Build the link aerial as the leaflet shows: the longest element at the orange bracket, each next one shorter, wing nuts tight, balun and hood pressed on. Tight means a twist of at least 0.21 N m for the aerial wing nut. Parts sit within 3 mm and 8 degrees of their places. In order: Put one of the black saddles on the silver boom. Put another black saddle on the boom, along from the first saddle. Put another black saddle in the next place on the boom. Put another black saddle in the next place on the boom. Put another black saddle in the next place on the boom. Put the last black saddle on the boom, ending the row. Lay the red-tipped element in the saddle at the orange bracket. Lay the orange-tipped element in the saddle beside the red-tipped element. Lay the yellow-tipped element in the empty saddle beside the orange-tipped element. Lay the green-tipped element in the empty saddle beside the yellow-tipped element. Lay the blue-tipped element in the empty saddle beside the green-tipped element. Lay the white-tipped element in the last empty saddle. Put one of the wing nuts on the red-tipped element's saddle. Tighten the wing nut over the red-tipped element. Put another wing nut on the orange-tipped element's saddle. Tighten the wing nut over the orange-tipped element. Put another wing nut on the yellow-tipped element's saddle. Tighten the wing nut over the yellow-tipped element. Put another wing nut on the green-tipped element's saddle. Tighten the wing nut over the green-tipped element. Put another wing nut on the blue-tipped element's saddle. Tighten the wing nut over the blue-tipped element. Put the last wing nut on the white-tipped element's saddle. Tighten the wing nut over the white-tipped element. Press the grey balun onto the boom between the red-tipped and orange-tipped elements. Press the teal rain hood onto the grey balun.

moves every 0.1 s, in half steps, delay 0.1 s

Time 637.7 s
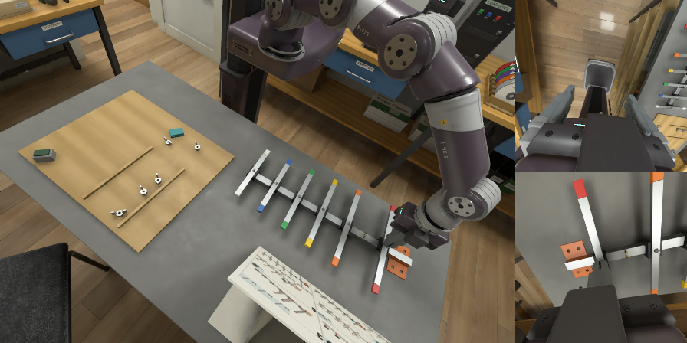C555 R606638304500600500421500561002e573543353 L619572422500600501445501416094e590481476

R500496504502608500500
R500496504500608500500
R500496502500606498500
R500494504500608498500
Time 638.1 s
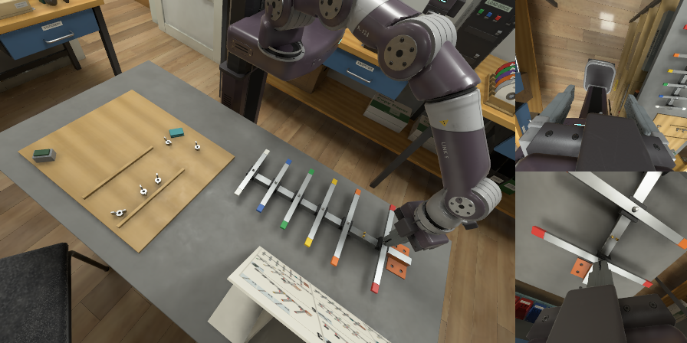C555 R606638304499600500491500600002e573543353 L619572422500600501445501416094e590481476

R498494504500608498500
R500494502500600498536
R500494502500562498500
hold
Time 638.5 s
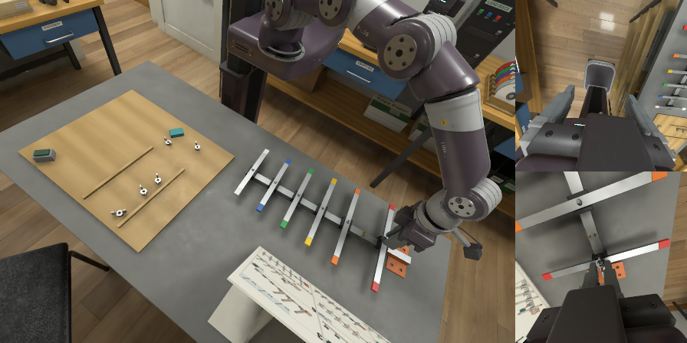C555 R606638304500600500556500583014e573543353 L619572422500600501445501416094e590481476

R500498502500502500500
R500500502500492500500
R500500502498454500500
R498498504498414500500
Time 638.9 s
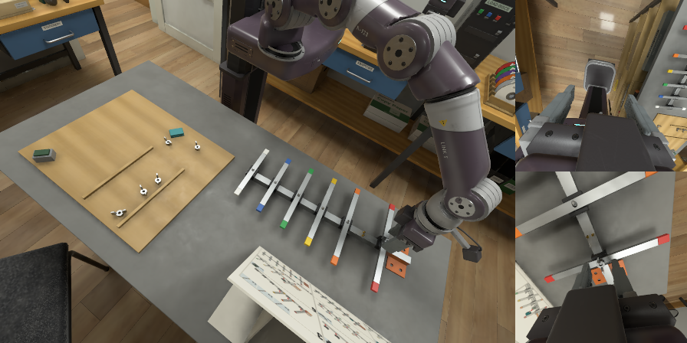C555 R606638304500600500558500581038e573543353 L619572422500600501445501416094e590481476

R498496504498396500500
R500496502498394500500
R500496502500392500500
R500498504500392500500
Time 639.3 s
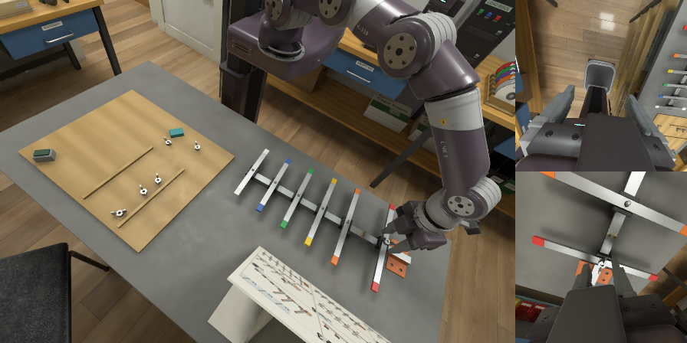C555 R606638304500600500485500599038e573543353 L619572422500600501445501416094e590481476

R498498504498392500500
R498498502498394500500
R500496502498394500500
R500496502498392500500
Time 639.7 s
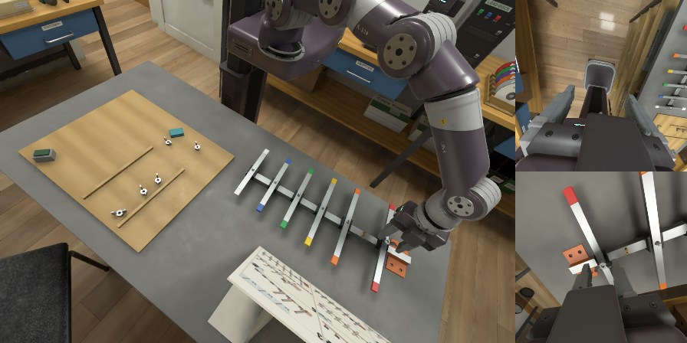C555 R606638304500600500418500557038e573543353 L619572422500600501445501416094e590481476

R500498504498392502500
R500498504500392502500
R500498504500392500500
R498498502498394500500
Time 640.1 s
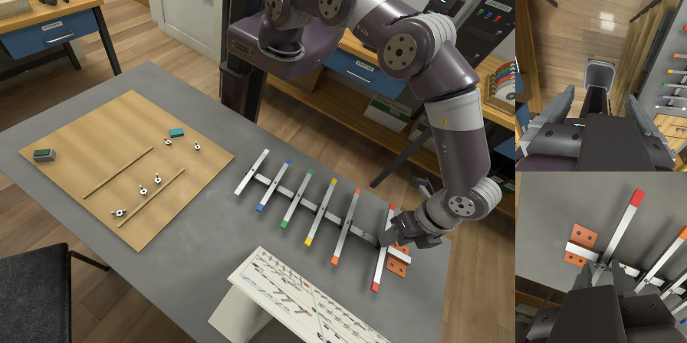C555 R606638304500600500403500478038e573543353 L619572422500600501445501416094e590481476

R498496502498394500500
R500496504500392500500
R500498502498392500500
R500498502498392500500
